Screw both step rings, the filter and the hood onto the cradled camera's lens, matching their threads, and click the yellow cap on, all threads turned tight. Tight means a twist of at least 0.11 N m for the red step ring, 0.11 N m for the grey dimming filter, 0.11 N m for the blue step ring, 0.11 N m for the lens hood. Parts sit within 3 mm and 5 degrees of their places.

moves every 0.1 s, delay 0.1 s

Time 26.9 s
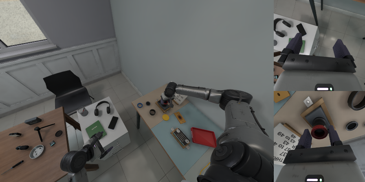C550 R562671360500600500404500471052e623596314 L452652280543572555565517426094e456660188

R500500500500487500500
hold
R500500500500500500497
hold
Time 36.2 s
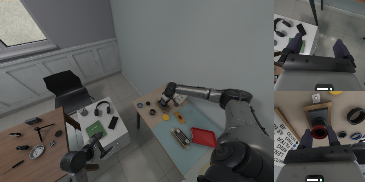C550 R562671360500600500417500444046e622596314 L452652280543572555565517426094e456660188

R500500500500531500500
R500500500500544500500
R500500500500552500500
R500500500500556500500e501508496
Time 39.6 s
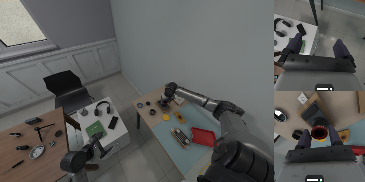C550 R562671360500600500599500510057e621613306 L452652280543572555565517426094e456660188

R500499500500498500505
R500494500500489500500
R497487501500477500500
R485480504500463500500
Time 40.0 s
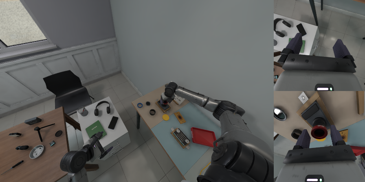C550 R562670360500600500599500517062e622612306 L452652280543572555565517426094e456660188

R472478506500453500500
R461490508500448500500
R456507508500446500500
R454519508500446500500
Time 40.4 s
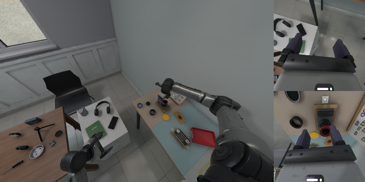C550 R551663363500600500569500572062e615611313 L452652280543572555565517426094e456660188

R456524508500446501500
R461527507501446501500
R468528506501447500500
R477524504501450500500
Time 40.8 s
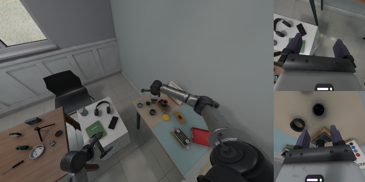C550 R533673366500600500496500600062e599619318 L452652280543572555565517426094e456660188

R486518503501456500500
R495511502500470500500
R499505500500484500500
hold
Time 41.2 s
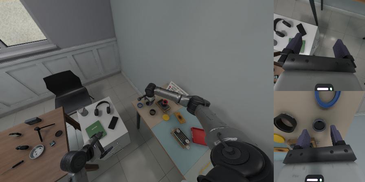C550 R526681368500600500439500579062e591621321 L452652280543572555565517426094e456660188

hold
hold
R500503500500500500497
R500507500
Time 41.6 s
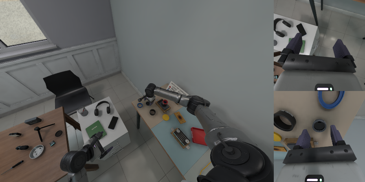C550 R526681368500600500435500576062e591621321 L452652280543572555565517426094e456660188

R500513499
R500516499500500500497
R500516500
R500512500500500500497
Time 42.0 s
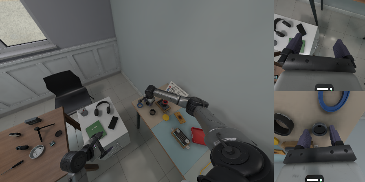C550 R526687367500600500435500576056e590623320 L452652280543572555565517426094e456660188

R500506500
R500502500500500500497
hold
R500500501500500500497
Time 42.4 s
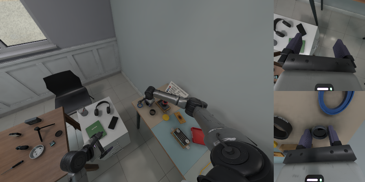C550 R526690367500600500435500576050e589624319 L452652280543572555565517426094e456660188

hold
R500500500500500500497
hold
hold
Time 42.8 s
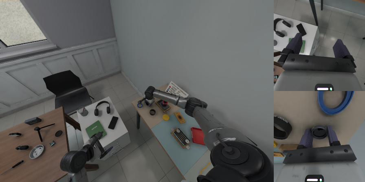C550 R526690367500600500435500576046e589624319 L452652280543572555565517426094e456660188

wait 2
R501493500500494500500
R503485499500487500500
R514470498500478500500
R527457495500470500500
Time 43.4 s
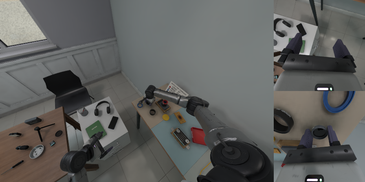C550 R527685367500600500425500566046e590622320 L452652280543572555565517426094e456660188

R541454493500466500500
R549458491500464500500
R553466489500464500500
R553474489499465500500
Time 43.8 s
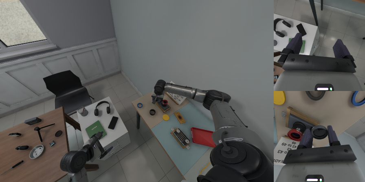C550 R544667364500600501402500522046e609606320 L452652280543572555565517426094e456660188

R543486491499467500500
R530497494499470500500
R516504497500478500500
R507504499500488500500
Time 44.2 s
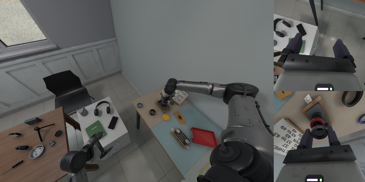C550 R561662360500600500403500476046e623587317 L452652280543572555565517426094e456660188

hold
hold
R500500500500500500500
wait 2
R500504500500494500500
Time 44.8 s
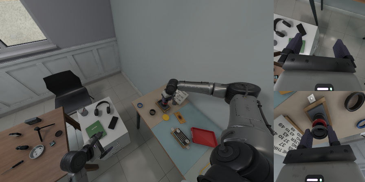C550 R562663360500600500405500470046e623586316 L452652280543572555565517426094e456660188

R500508499500486500500
R500511499500482500500
R500513500500482500500
R500510500500488500500
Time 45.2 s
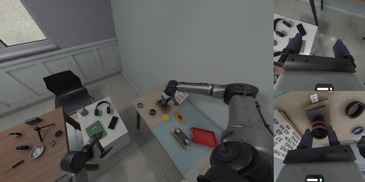C550 R562666360500600500413500451046e623588316 L452652280543572555565517426094e456660188

R500505500500496500500
R500502500500518500500
R500502500500541500500
R500502500500554500500
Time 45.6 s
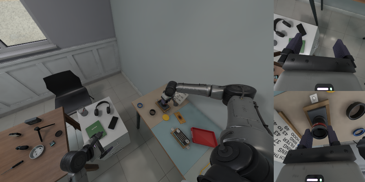C550 R562668360500600500408500461046e622589316 L452652280543572555565517426094e456660188

R500502500500557500500
R500502500500558500500
R500502500500558500500
R500502500500558500500
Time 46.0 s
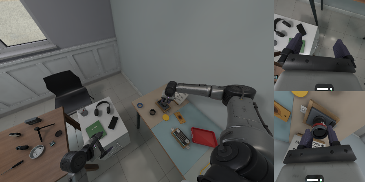C550 R561668360500600500409500541046e622590316 L452652280543572555565517426094e456660188

R500502500500558500500
R500502500499558500500
R500502500500558501500
R500502500500558500500
